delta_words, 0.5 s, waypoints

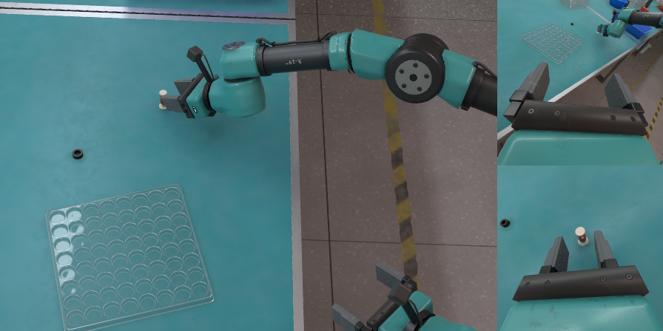R -115 1324 1294, -80 44 41, 46 -1 89, 45. L 219 1126 673, -68 22 70, 71 -6 70, 94. Camera 1379, 3 77 64, 100 -4 0

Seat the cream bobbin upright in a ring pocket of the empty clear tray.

R left 23 down 12 away 14 ccw 1 close 5 L right 0
